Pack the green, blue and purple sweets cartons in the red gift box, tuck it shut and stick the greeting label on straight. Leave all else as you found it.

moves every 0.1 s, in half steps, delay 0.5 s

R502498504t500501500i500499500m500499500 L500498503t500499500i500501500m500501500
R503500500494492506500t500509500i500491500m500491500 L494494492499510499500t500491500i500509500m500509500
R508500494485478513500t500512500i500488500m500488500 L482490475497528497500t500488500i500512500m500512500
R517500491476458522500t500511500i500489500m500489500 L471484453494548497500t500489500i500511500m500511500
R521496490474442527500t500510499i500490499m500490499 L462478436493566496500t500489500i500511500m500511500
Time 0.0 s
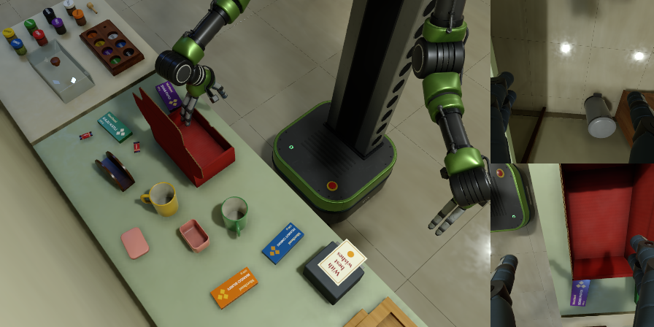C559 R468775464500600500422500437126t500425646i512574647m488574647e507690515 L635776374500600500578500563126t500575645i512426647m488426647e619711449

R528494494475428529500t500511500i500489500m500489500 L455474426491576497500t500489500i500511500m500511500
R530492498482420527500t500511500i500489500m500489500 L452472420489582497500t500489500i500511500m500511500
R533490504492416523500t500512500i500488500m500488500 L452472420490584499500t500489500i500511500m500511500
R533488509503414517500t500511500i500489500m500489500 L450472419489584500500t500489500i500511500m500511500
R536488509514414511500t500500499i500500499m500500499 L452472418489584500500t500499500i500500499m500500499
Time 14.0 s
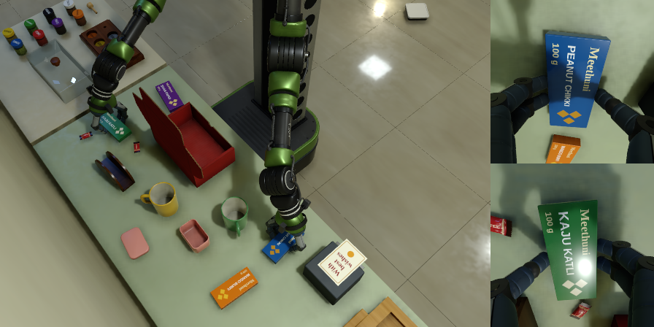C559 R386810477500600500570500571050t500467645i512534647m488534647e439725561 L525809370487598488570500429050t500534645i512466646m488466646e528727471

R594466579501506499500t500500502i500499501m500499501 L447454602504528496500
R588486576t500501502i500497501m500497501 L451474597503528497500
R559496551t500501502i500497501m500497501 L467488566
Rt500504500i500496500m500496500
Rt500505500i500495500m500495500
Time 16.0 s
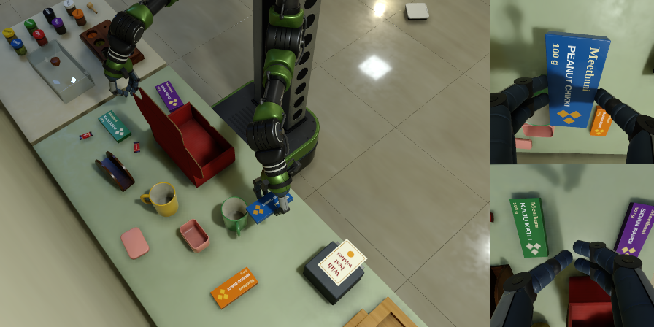C559 R403787491500600500573500568001t500491646i512510647m488510647e453736581 L515786388488599492556500417050t500534645i512466646m488466646e528735493

R473496482499502501500 L520496519
hold
Rt500499500
hold
R500498503
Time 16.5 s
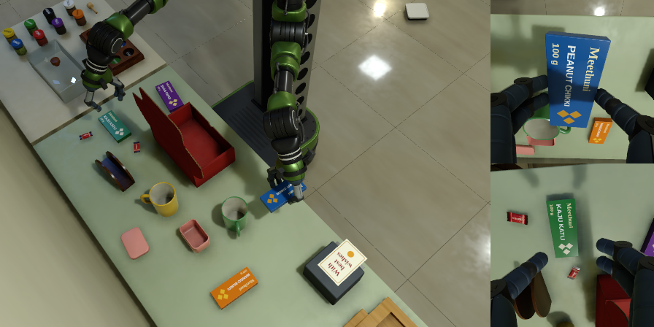C559 R386786478501600501577499564061t500460646i512539647m488539647e442728565 L527786398488599492556500417050t500534645i512466646m488466646e532738503

hold
hold
L500498500
hold
hold
hold
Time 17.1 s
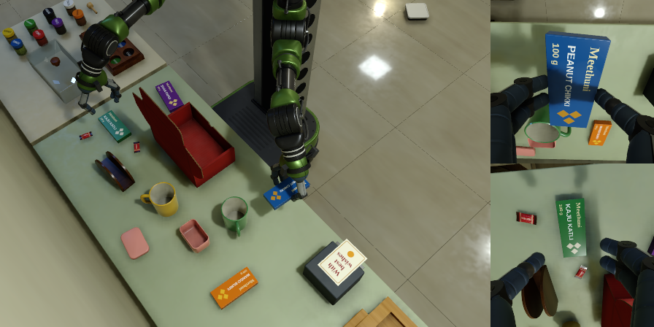C559 R385786478500600500577500564064t500459646i512540647m488540647e441728565 L527786398488599492556500417050t500534645i512466646m488466646e532738504

R500518503
R500540503
R500566503
R500582503
R500590503
R500592503
R500586503
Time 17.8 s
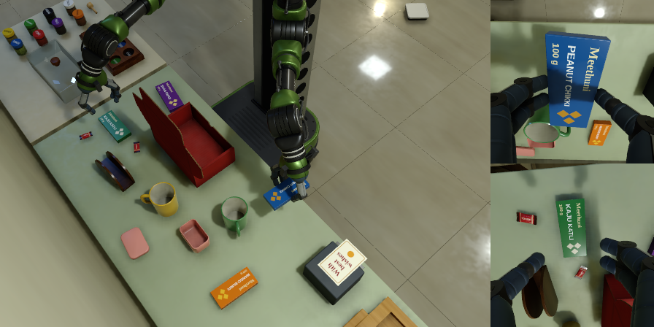C559 R385787478500600500577500564064t500459646i512540647m488540647e441728565 L527786398488599492556500417050t500534645i512466646m488466646e532738503

R500576503
R500558503
R500540503
R500520503
hold
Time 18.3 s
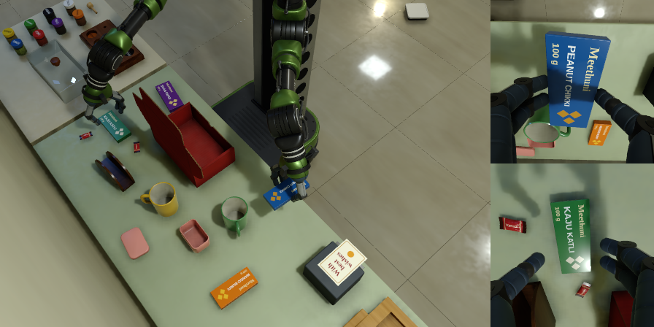C559 R385804478500600500577499564064t500459646i512540647m488540647e440726561 L527786398488599492556500417050t500534645i512466646m488466646e532738503

hold
hold
Rt500504500i500496500m500496500
Rt500505500i500495500m500495500
Rt500505500i500495500m500495500
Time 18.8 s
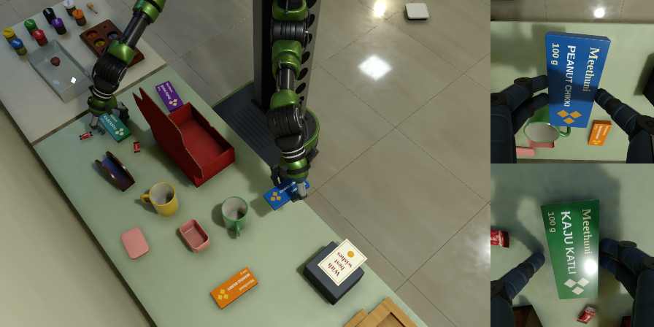C559 R385814478500600500577500564064t500459646i512540647m488540647e438723558 L527786398488599492556500417050t500534645i512466646m488466646e532738503

Rt500505500i500495500m500495500
Rt500505500i500495500m500495500
Rt500505500i500495500m500495500
Rt500502500i500499500m500499500
Rt500505499i500497499m500497499
Rt500508498i500494499m500494499
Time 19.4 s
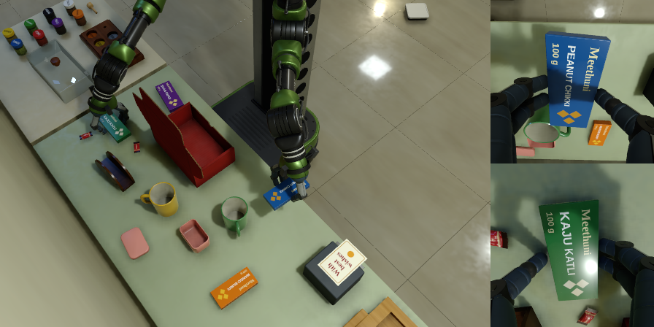C559 R385814478500600500577500564056t500463646i512536647m488536647e438723558 L527786398488599492556500417050t500534645i512466646m488466646e532738503

Rt500509498i500493499m500493499
Rt500510498i500492499m500492499 L499496507500502500500
R500488503t500509498 L484494526501508499500
R500474503 L464494549501514499500
R500442503 L439492575501524496500
R502412504 L424490594503530494500
R504388507 L416488605503532494500
R513382512 L415488609503534494500
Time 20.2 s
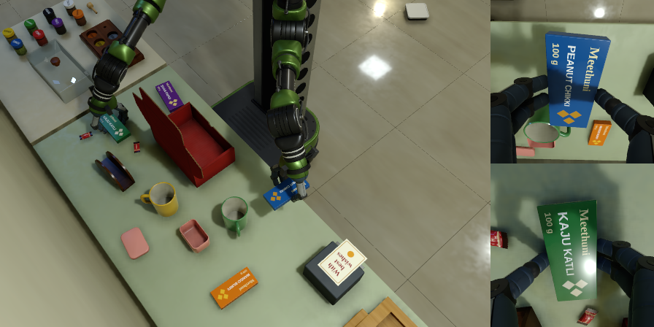C559 R385814478500600500577500564050t500466645i512534647m488534647e438723558 L527786398488599492556500417050t500534645i512466646m488466646e532738504

R536396529 L415490609503534494500
R562418551 L413490608503534494500
R585448570 L413490608503534494500
R598472583500502500500 L413490611503534494500
R605490587 L413490611503534494500
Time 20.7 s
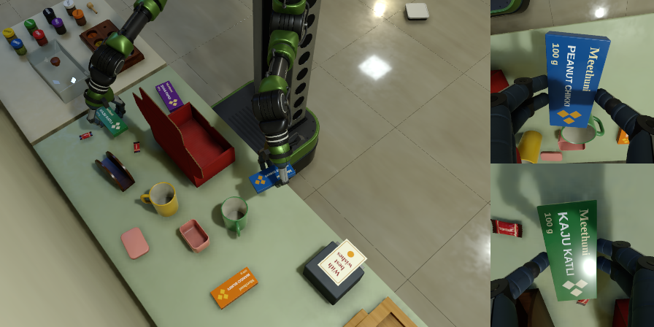C559 R385800478500600500577500564050t500467645i512534647m488534647e441727564 L514784414491599496541500409050t500534645i512466646m488466646e533739518

R608498587 L413490611503534494500
R611500584 L413490608501534496500
R612498571 L416490605501534496500
R611494529501502499500 L424492594501530496500
R607492484 L439492575501524496500
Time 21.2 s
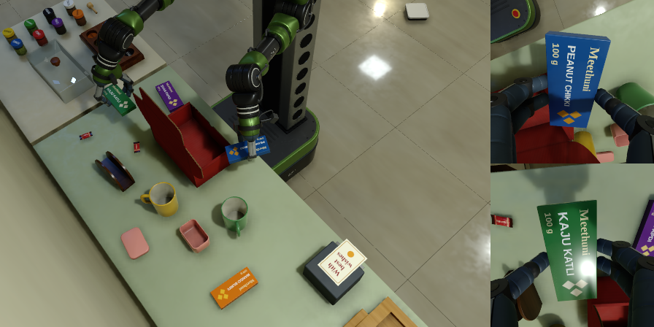C559 R399787489500600500577501564050t500467645i512534647m488534647e453736581 L496783436495600498517499402050t500534645i512466646m488466646e540738529

R591490454 L460496548
R571492449 L481498523
R545494465 L495500509501502501500
L500498503
hold
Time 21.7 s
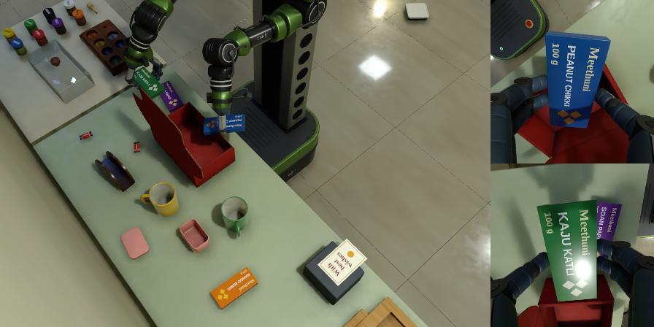C559 R422787502500600500578501563050t500467645i512534647m488534647e461739595 L480781457499600499494499400050t500534645i512466646m488466646e547737529

hold
hold
hold
hold
hold
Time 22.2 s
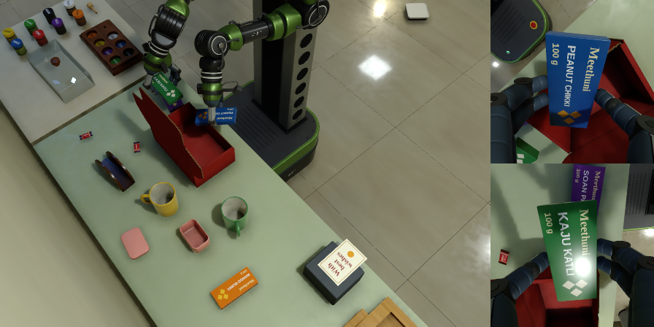C559 R433786494500600500578500563050t500467645i512534647m488534647e461738590 L476781461500600500490500401050t500534645i512466646m488466646e548737528

R500500500
hold
hold
hold
B500501500
B500507500
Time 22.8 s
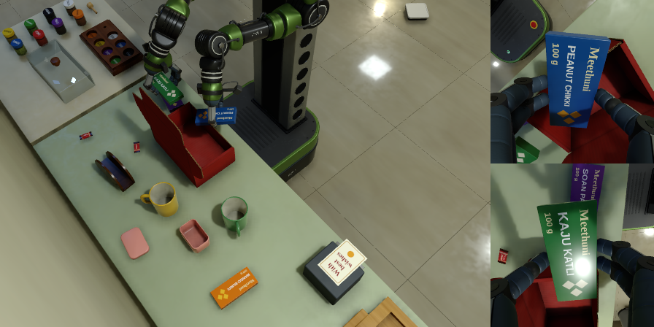C559 R433786494500600500578500563050t500467645i512534647m488534647e461738590 L476781461500600500490500401050t500534645i512466646m488466646e548737528

B500519500
B500534500
B500547500
B500555500
B501559500
B501559500
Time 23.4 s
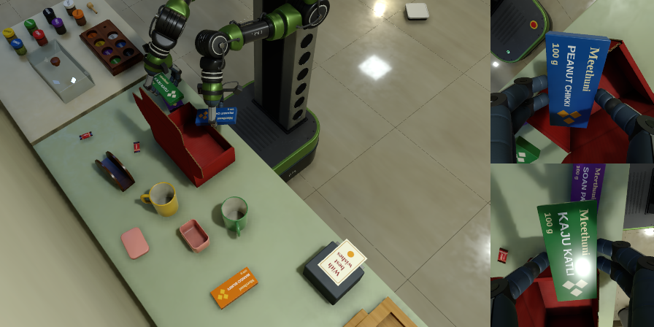C559 R434786493501600500578500563050t500467645i512534647m488534647e463738588 L477780460500600500490500401050t500534645i512466646m488466646e550737526

B500555500
B500546500
B500535500
B500522500
hold
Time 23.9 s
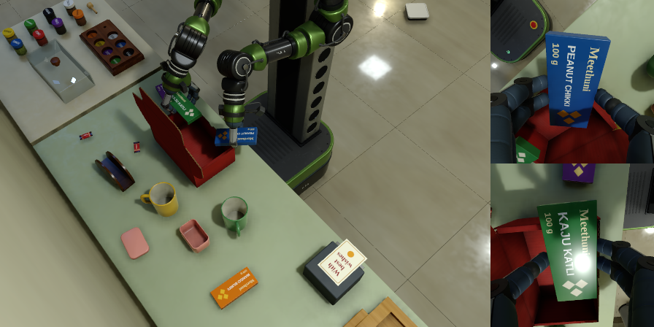C559 R453786470500600500578500563050t500467645i512534647m488534647e480738566 L495781437500600500490500401050t500534645i512466646m488466646e567737504

hold
hold
hold
hold
hold
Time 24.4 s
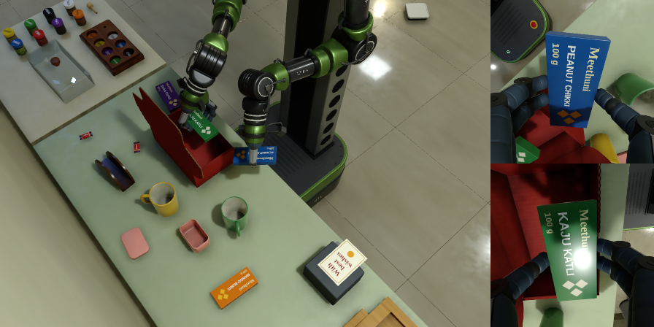C559 R463786457500600500578500563050t500467645i512534647m488534647e490738554 L506781424499600500490500401050t500534645i512466646m488466646e577737491

hold
hold
hold
hold
R470504482 L502506469500492500500
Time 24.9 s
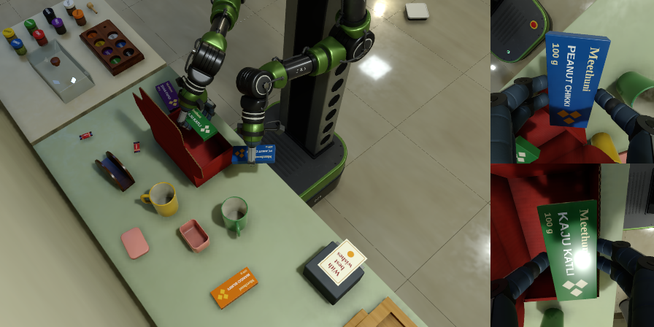C559 R462786458500600500578500563050t500467645i512534647m488534647e490738554 L505781425500600500490500401050t500534645i512466646m488466646e577737492

R448510464 L504516432500482500500
R447510463 L506524401500476500500
R467506477 L506526398500474500500
L506518428499482499500
L505508463
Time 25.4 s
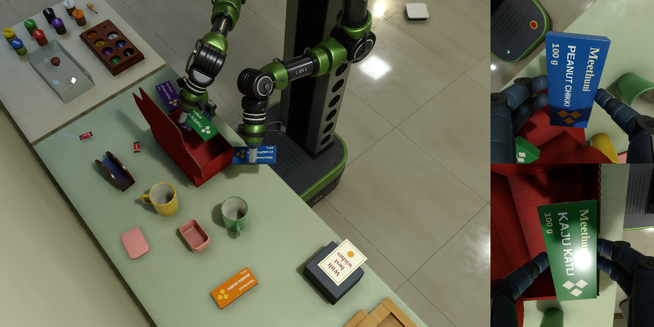C559 R461786458500600500578500563050t500467645i512534647m488534647e490738554 L505781425500600500490500400050t500534645i512466646m488466646e576737492

hold
hold
hold
hold
R499514501
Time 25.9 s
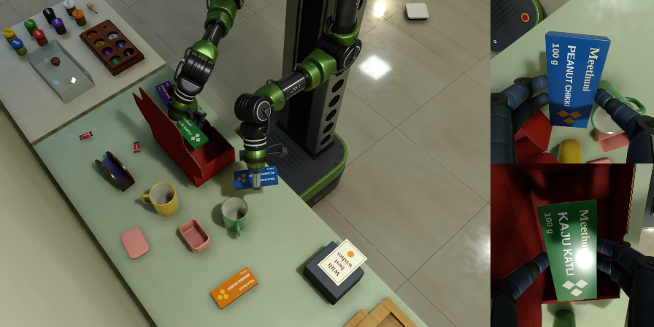C559 R454788452500600500578500563050t500467645i512534647m488534647e488737548 L506786408500600501505501400050t500534645i512466646m488466646e566739486

R500532503
R500554503
R502570504
R500582503
R500586503
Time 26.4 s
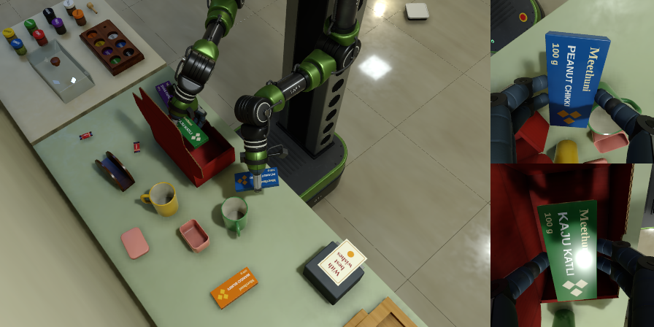C559 R455788453500600500578500563050t500467645i512534647m488534647e488737548 L506785407500600500505500400050t500534645i512466646m488466646e566739486

R500582503
R500572503
R500552503
R500534503
R501518501t500508499m500492498
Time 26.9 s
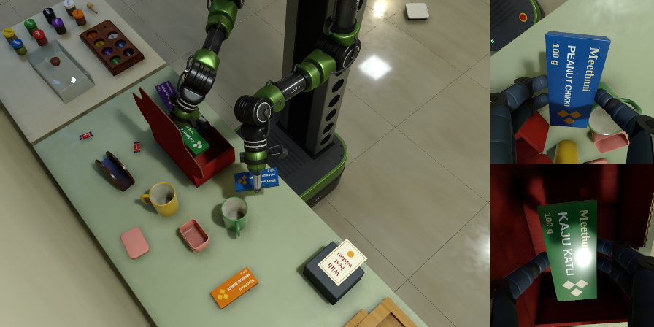C559 R454802453500600500578500563050t500467645i512534647m488534647e488737548 L506785407500600500505500400050t500534645i512466646m488466646e566739486

hold
hold
hold
hold
Rt500504499i500496499m500496499
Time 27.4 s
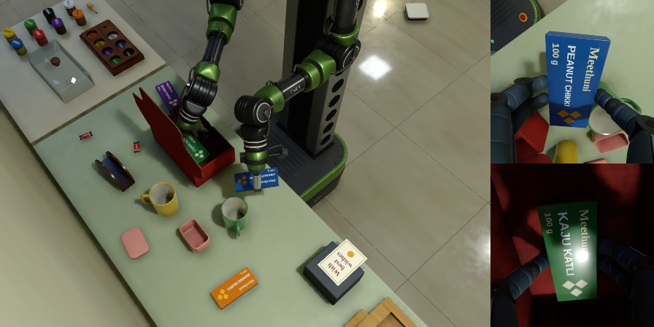C559 R454813453500600500578500563050t500467645i512534647m488534647e487736546 L506785407500600500505500400050t500534645i512466646m488466646e566739486

Rt500501500i500500501m500500501
Rt500498500i500502500m500502500
Rt500497500i500503500m500503500
Rt500496500i500504500m500503500
Rt500494500i500505500m500505500
hold
Rt500497500
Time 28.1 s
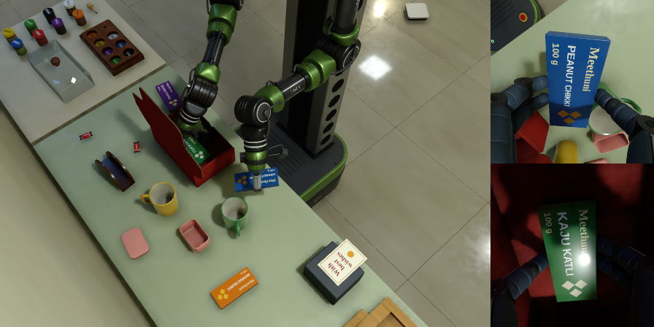C559 R455813453500600500578500563052t500465645i512534647m488534647e487736546 L506785407500600500505500400050t500534645i512466646m488466646e566739486

hold
hold
R500484503 L489498512500506503500
R500456503 L469498529500516503500
R500420503 L445500552500530506500
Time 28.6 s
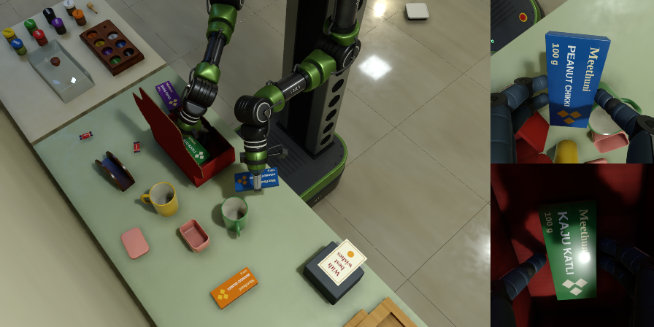C559 R455813453500600500578500563064t500459645i512540647m488540647e487736546 L506785407500600500505500400050t500534645i512466646m488466646e566739486

R503390503 L425500572500540508500
R498382517 L410502585502548510500
R485388541500502500500 L403502590502552510500
R470418574500506500500 L401502591503554511500
R457454603500510500500 L401502591504554510500
R449486623500512500500 L400502593504554510500
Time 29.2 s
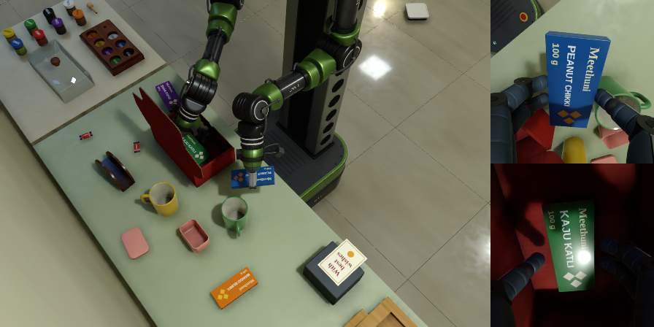C559 R454806453500600500578500563064t500459645i512540647m488540647e488737548 L500786412499600500495500400050t500534645i512466646m488466646e567739486

R445502633500512500500 L399502591504554510500
R445506636500512500500 L400502590507554510500
R445508636501512501500 L400502590507554510500
R446508634501512501500 L410500583509550508500
R446508634501512501500 L424500571507542507500
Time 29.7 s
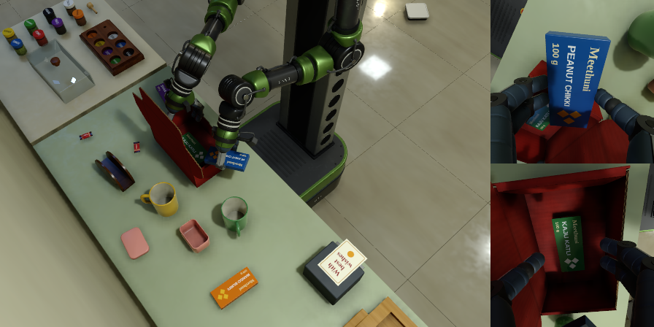C559 R450788465500600499580500560064t500459645i512540647m488540647e490739560 L481786430493600503459500409050t500534645i512466646m488466646e567739484

R450506624500512500500 L444500549506530506500
R457504606500510500500 L469500529
R469504576
R484502543501504501500 L499498504
hold
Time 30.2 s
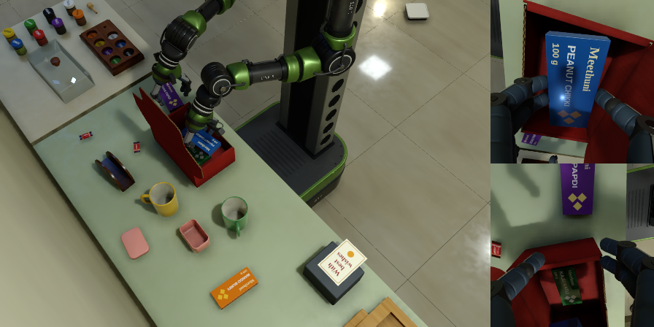C559 R438789492500600499585500553064t500459645i512540647m488540647e498738577 L460787448490599511429500430050t500534645i512466646m488466646e560739481

hold
hold
hold
hold
hold
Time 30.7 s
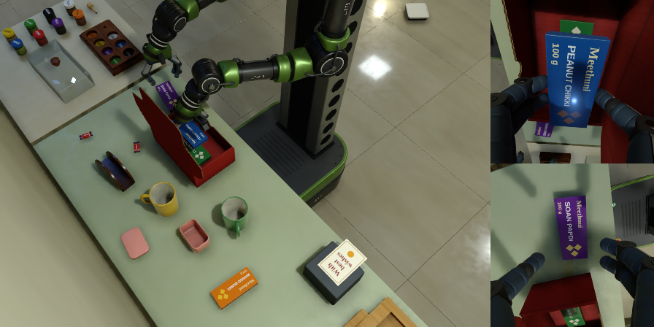C559 R430791509500600499588500548064t500459645i512540647m488540647e505737581 L455787453489598514422500437050t500534645i512466646m488466646e557739480

R503498500 L504498498
hold
hold
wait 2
R501520501 L503516500
R501544501 L503536500
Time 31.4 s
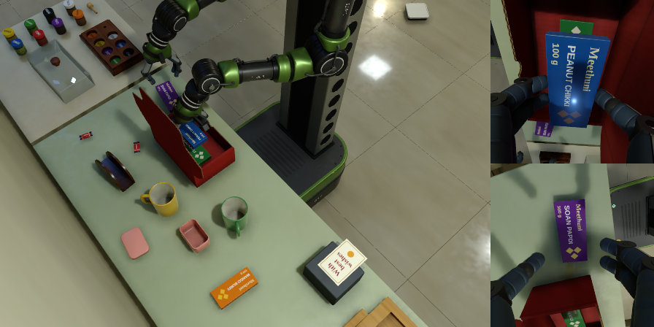C559 R430791510500600500588500548064t500459645i512540647m488540647e505737581 L455787453489598514422500437050t500534645i512466646m488466646e557739480

R501574501 L504564498
R501590501 L503580500
R501594501 L503586500
R501588501 L503582500
R503568500 L503562500499502501500
R501548501 L501542501
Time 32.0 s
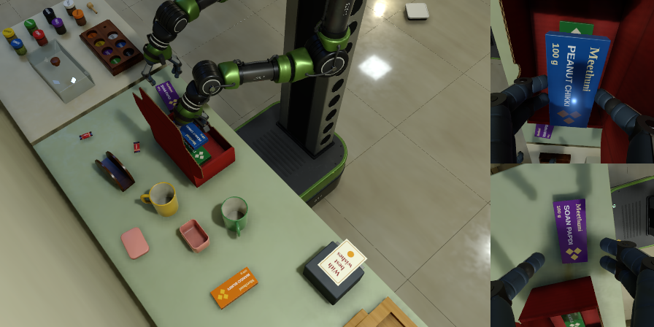C559 R430795510500600500588500548064t500459645i512540647m488540647e505737581 L455791452489598514422500437050t500534645i512466646m488466646e558739480

R501524501 L501522501
R501510501 L501508501500500500500
hold
hold
hold
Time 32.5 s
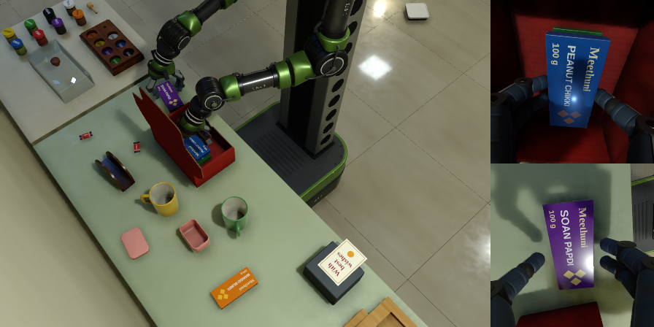C559 R430812510500600500588500548064t500459645i512540647m488540647e504738579 L455807452489598514422500437050t500534645i512466646m488466646e557739480

Rt500505500i500495500m500495500 Lt500496499i500504499m500504499
Lt500501500i500501500m500501500
Rt500505500m500495500 Lt500501500i500498500m500498500
Rt500505500i500495500m500495500 Lt500502500i500497500m500497500
Rt500505500i500495500m500495500 Lt500503500i500496500m500496500
Rt500505500i500495500m500495500 Lt500506500i500494500m500494500
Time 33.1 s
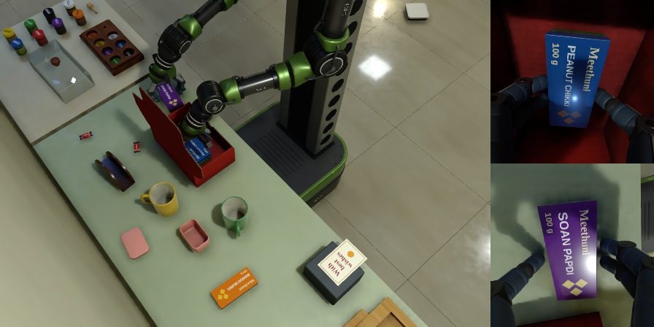C559 R430814510500600500588500548063t500459645i512540647m488540647e503738579 L455809452489598514422500438050t500534645i512466646m488466646e557739480

Rt500502500i500498500m500499500 Li500496500m500496500
Rt500505499i500496499m500497499 Li500497500m500497500
Rt500509498i500494498m500494499
Ri500493498m500493499 L501500501
R501494501t500510498i500492499m500492499 L501486501
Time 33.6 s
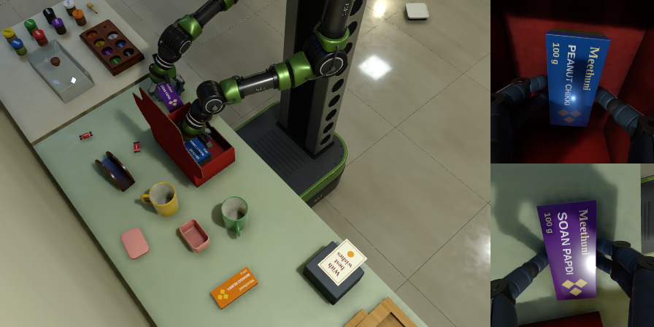C559 R430814510500600500588500548052t500465646i512534647m488534647e503738579 L455809452489598514422500438058t500538645i512462647m488462647e557739480

R501484501i500492499 L501462501
R501460501 L503430500
R503428500 L503404500
R503398497 L513390493503498503500
R506384494 L531390480507492507500
R512388476500498500500 L553402459512486514500
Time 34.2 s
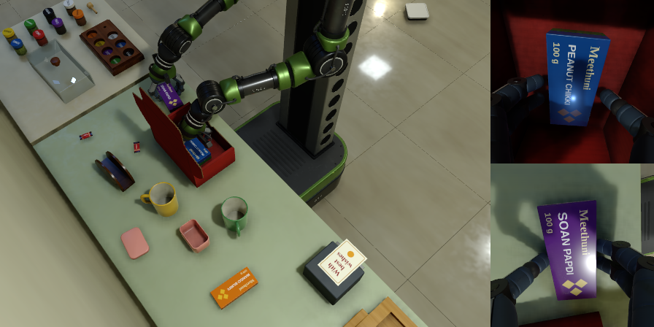C559 R430814510500600500588500548050t500466645i512533647m488534647e504738579 L455807452489598514422500437064t500541645i512460647m488460647e557739480

R526406447500494500500 L572418445515482519500
R538432414500492500500 L586432433516478524500
R547462393500490500500 L592440430517476525500
R553484381501490499500 L593442426518476528500
R554496377501488499500 L590444426518476528500
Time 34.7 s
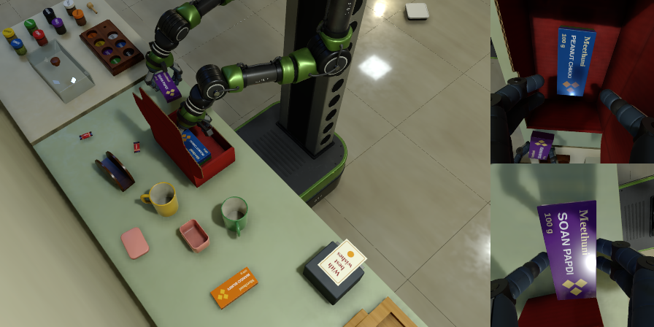C559 R431795509500600500588500548050t500466645i512533647m488533647e505737581 L459787449485598516424499435064t500541645i512460647m488460647e561739481

R555498376500488500500 L577448416516474529500
R557500374499488499500 L555454405516472532500
R557500374499490499500 L525466393515472534500
R557500374499490499500 L491480386512472534500
R550498384500490500500 L471492395511476529500
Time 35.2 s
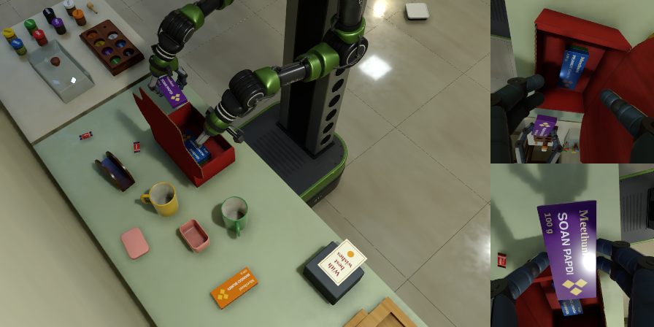C559 R440787488500600500584500554050t500466645i512533647m488533647e495739573 L476774435465590524436495423064t500541645i512460647m488460647e572738490

R545498401499490501500 L464498410508480527500
R532498431 L472498437505486518500
R520498464497496500500 L485498466
R508496489
hold
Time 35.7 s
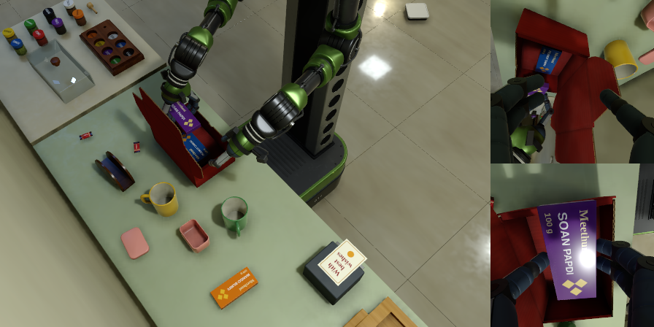C559 R451788462500600501580500560050t500466645i512533647m488533647e489738555 L480767414441577524454492412064t500541645i512460647m488460647e566739489

hold
hold
hold
hold
L500498503
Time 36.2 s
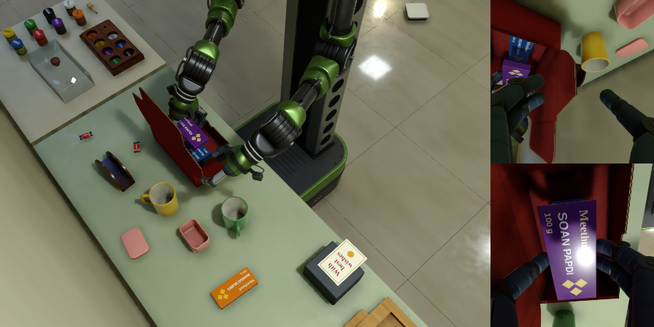C559 R455787453500600500578500563050t500466645i512533647m488533647e488737548 L476767406433571522460490409064t500541645i512460647m488460647e563739484

R500498503 L499498504
hold
hold
hold
hold
R500514503
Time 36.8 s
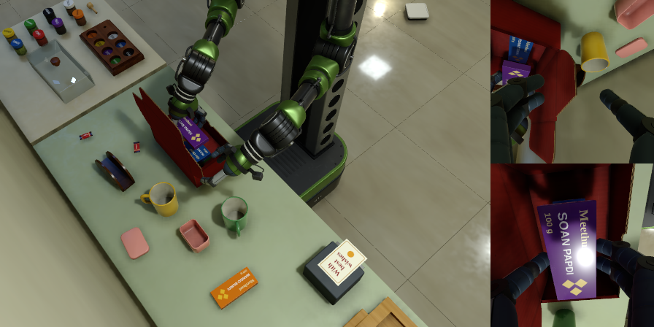C559 R455787453500600500578500563050t500466645i512533647m488533647e488737548 L476767406433571522460490409064t500541645i512460647m488460647e563739484

R501530501
R501554501
R501568501
R500572503
R500566503
R500550503
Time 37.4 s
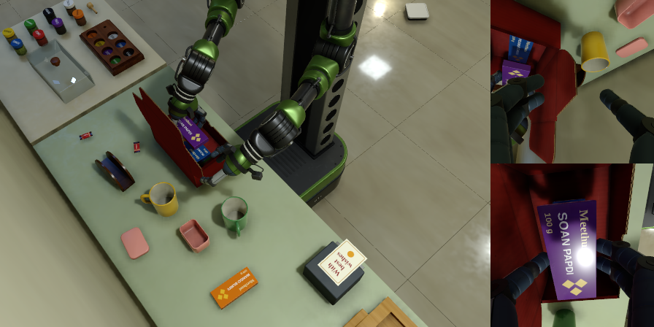C559 R455788453500600500578500563050t500466645i512533647m488533647e488737548 L476767406433571522460490409064t500541645i512460647m488460647e563739484

R501534501
R501518501
hold
hold
hold
